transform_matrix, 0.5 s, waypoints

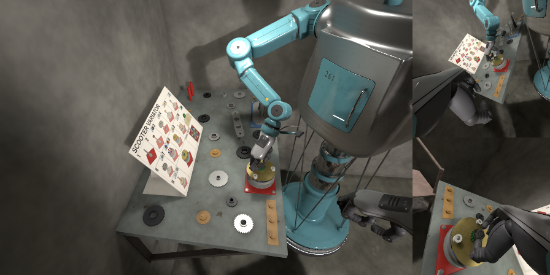R 394 5 97, 0 0 -100, 94 34 0, 18, tips 16 24 107, 17 70 108, 6 44 73. L 373 350 283, 0 0 -100, -42 91 0, 14, tips 17 -27 106, 17 -68 108, 6 -44 74. Base. Camera 692 438 757, -18 -71 -69, -93 35 -12
right matrix: -0.339 0.941 -0.001 0.394 0.941 0.339 -0.002 0.005 -0.002 -0.002 -1.000 0.097; gripper: 0.018; thumb: 0.016 0.024 0.107; index: 0.017 0.070 0.108; middle: 0.006 0.044 0.073
left matrix: -0.906 -0.423 0.003 0.373 -0.423 0.906 0.001 0.350 -0.003 0.000 -1.000 0.283; gripper: 0.014; thumb: 0.017 -0.027 0.106; index: 0.017 -0.068 0.108; middle: 0.006 -0.044 0.074
base: 0.000 0.000 0.000

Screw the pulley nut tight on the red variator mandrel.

right matrix: -0.339 0.941 -0.001 0.393 0.941 0.339 -0.002 0.005 -0.002 -0.001 -1.000 0.103; gripper: 0.017; index: 0.017 0.071 0.108
left gripper: 0.015; thumb: 0.017 -0.026 0.107; index: 0.017 -0.068 0.107
